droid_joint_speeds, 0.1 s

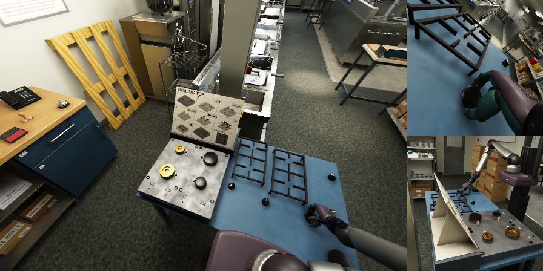R joints 78 72 31 108 -26 -12 -44, 410 -258 16, 0 0 -100, 100 1 0, 56, tips 15 10 124, 24 81 126, 6 81 125, -10 40 65, -21 39 59. Torso joints 822. Base. Camera 15 179 886, 62 23 -75, 35 -94 0

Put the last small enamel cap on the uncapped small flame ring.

[0.04, -0.22, 0.07, 0.13, 0.04, 0.08, 0.05, 0.59, 0.004, -0.010, -0.002, 0.000, 0.000, 0.000, 0.000, 0.000, 0.000, 0.000, 0.000, -0.012, 0.001, 0.010, -0.012, 0.001, 0.000, 0.000, 0.00]
